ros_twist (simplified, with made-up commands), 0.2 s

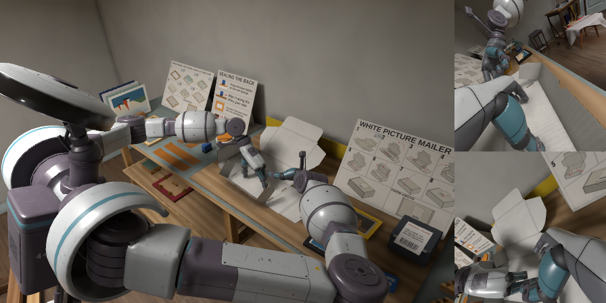R 746 -52 113, -14 93 -35, 88 -5 -48, 50, tips 20 15 149, 19 117 148, 9 54 93. L 723 58 30, 3 0 -100, 2 100 0, 70, tips 21 3 153, 22 -120 154, 9 -54 93. Base. Camera -41 -705 938, 52 64 -57, 73 -68 -9

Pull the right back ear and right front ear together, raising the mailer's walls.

right_twist: {linear: {x: 0.116, y: -0.009, z: 0.006}, angular: {x: -0.22, y: 0.13, z: 0.14}}
right_gripper: {position: 0.048}
right_thumb: {thumb_x: 0.000, thumb_y: 0.000, thumb_z: 0.000}
right_index: {index_x: 0.015, index_y: -0.045, index_z: 0.008}
right_middle: {middle_x: 0.000, middle_y: 0.000, middle_z: 0.000}
left_twist: {linear: {x: 0.000, y: 0.000, z: 0.000}, angular: {x: 0.00, y: 0.00, z: 0.00}}
left_gripper: {position: 0.055}
left_thumb: {thumb_x: 0.000, thumb_y: 0.000, thumb_z: 0.000}
left_index: {index_x: 0.000, index_y: 0.000, index_z: 0.000}
left_middle: {middle_x: 0.000, middle_y: 0.000, middle_z: 0.000}
cmd_vel: {linear: {x: 0.000, y: 0.000}, angular: {z: 0.00}}
